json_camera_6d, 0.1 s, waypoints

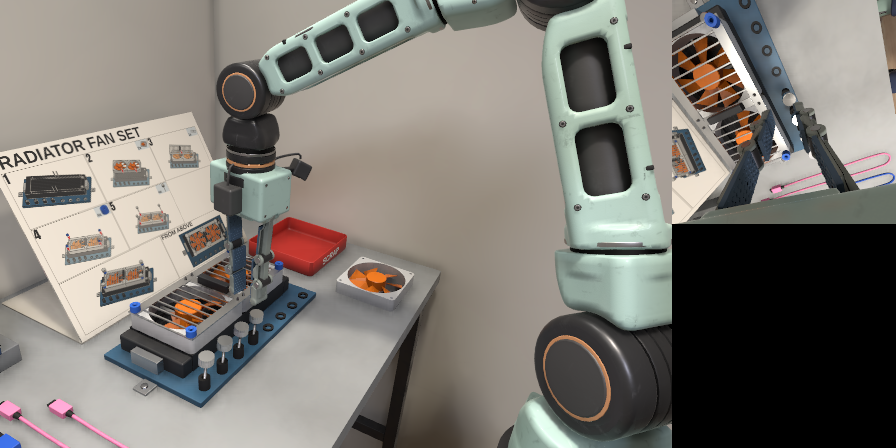R -129 87 708, -10 90 42, 81 32 -49, 30. Base. Camera 505, 9 -90 -42
{"arm": {"position": [-0.129, 0.087, 0.708], "rotation": [0.578, -0.294, 0.761, 0.811, 0.317, -0.493], "gripper": 0.030}, "base": [0.000, 0.000, 0.000]}

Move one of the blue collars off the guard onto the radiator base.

{"arm": {"position": [-0.173, 0.084, 0.703], "rotation": [0.927, -0.075, 0.369, 0.365, 0.421, -0.831], "gripper": 0.029}, "base": [-0.001, 0.000, 0.000]}
